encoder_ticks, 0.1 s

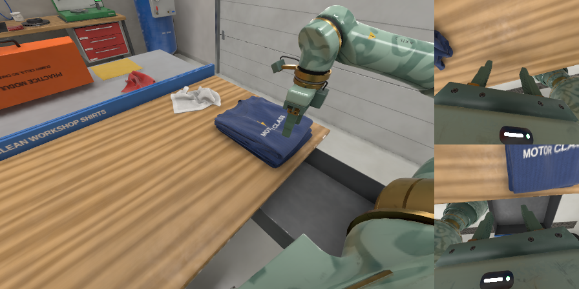R joints 138 87 -117 124 -125 125 -27, 355 -404 1034, -2 0 -100, 34 -94 -1, 59. L joints 140 87 -117 126 -123 123 -23, 358 394 1041, 1 0 -100, -34 -94 0, 60. Torso joints 296. Base. Head -31 46. Camera 152 -42 1333, 59 -36 -72, -52 -85 0
3623,3041,721,3461,631,3473,1745,59,3636,3033,722,3479,645,3453,1782,60,296,0,0,2048,1690,2569

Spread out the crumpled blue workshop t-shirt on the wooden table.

3623,3042,721,3462,630,3473,1745,59,3637,3033,722,3479,645,3453,1783,60,296,-16,42,2069,1691,2569
